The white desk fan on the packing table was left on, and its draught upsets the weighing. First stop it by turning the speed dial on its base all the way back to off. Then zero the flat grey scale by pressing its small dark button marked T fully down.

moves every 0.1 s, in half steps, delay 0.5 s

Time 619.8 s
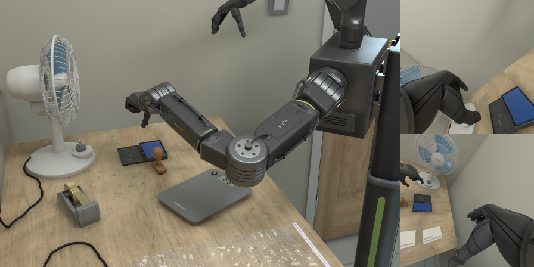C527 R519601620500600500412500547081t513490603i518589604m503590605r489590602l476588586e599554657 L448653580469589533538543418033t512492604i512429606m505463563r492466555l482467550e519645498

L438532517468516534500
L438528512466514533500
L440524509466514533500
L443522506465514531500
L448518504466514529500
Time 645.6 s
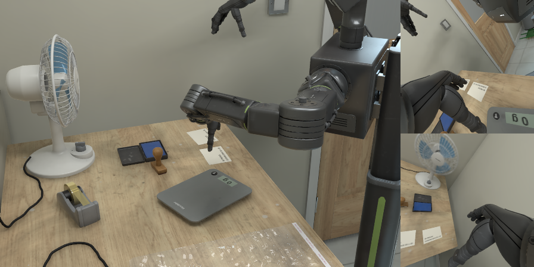C527 R519601620500600500412500547081t513490603i518589604m503590605r489590602l476588586e599554657 L505658556504599516477517404081t513511603i517411604m503410605r490410602l476412586e548610476

done
